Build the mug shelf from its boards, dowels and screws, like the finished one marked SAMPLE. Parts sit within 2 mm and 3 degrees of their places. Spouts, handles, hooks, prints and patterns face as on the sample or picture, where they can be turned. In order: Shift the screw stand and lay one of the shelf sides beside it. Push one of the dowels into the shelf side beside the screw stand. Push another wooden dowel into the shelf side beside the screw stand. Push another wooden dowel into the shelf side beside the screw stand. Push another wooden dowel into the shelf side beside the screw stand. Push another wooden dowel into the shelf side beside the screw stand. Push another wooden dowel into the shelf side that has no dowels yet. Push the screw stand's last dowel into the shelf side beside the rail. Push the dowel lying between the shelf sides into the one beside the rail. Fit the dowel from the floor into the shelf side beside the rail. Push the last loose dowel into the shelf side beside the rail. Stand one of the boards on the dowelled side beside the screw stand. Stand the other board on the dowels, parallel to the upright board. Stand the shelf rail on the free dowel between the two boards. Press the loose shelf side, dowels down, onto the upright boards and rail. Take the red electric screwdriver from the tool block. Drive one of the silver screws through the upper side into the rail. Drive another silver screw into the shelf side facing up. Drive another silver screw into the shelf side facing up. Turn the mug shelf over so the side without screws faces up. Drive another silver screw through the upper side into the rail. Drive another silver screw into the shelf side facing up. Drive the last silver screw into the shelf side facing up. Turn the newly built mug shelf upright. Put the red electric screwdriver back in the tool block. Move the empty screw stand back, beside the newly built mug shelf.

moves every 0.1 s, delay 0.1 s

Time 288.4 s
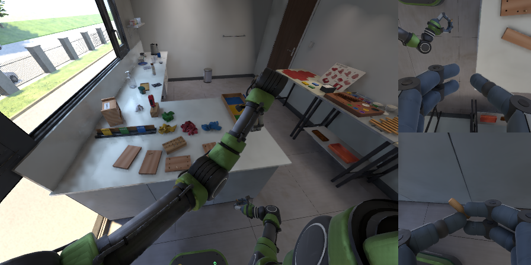C543 R569736336470568567595512530000t500493629i512508631m488505629e555655248 L564596365515599496492506600013t500516645i512485646m488486646e508589301 E494543

R509464519519513507500 L508568483497485500500
R508463517518514506500 L507569483497485500500
R507462514518514506500 L506570484497484499500
R506460511517513506500 L506570485497484499500
R505459509517513506500 L505569485497484497500
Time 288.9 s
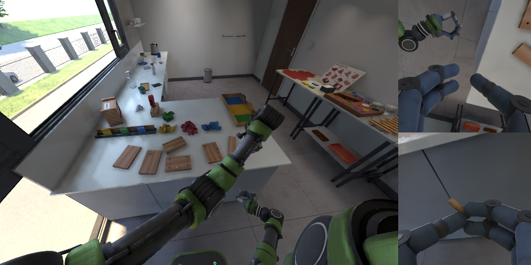C543 R573721344479546586598515515000t500493629i512508631m488505629e551655244 L568625359516599495471510595013t500516645i512485646m488486646e507605293 E494543

R505458507516512506500 L505569485497485496500
R504458504516512507500 L504570485497484495500
R503457502515512507500 L503569485497484494500
R502458499515512507500 L503566484496485492500
R502458498514511506500 L503560484496486491500
